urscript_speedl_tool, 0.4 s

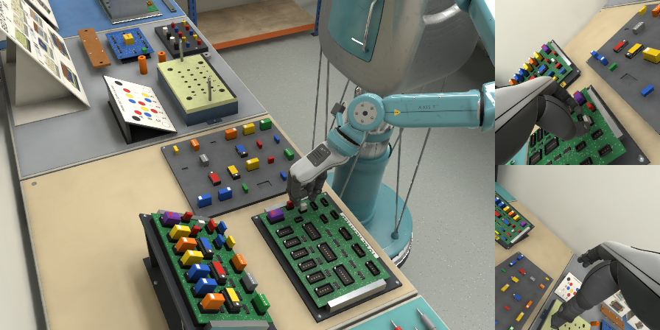R -5 387 962, 0 100 0, -91 0 -42, 96, tips 15 -12 123, 21 106 124, 4 106 125. L 128 729 710, 1 100 0, 90 -1 44, 9, tips 15 -30 124, 16 -64 125, 6 -43 72. Base. Camera 780, 1 67 74, 100 -1 0

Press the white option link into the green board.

speedl(in_tool([0.000, 0.000, 0.000, 0.00, 0.00, 0.00]), a=5) # right
rq_move(0) # right
set_thumb([0.000, 0.000, 0.000]) # right
set_index([0.000, 0.000, 0.000]) # right
set_middle([0.000, 0.000, 0.000]) # right
speedl(in_tool([-0.003, 0.039, 0.012, -0.11, -0.01, 0.05]), a=5) # left
rq_move(231) # left
set_thumb([0.000, 0.000, 0.000]) # left
set_index([0.000, 0.000, 0.000]) # left
set_middle([0.000, 0.000, 0.000]) # left
set_base([0.000, 0.000, 0.000])
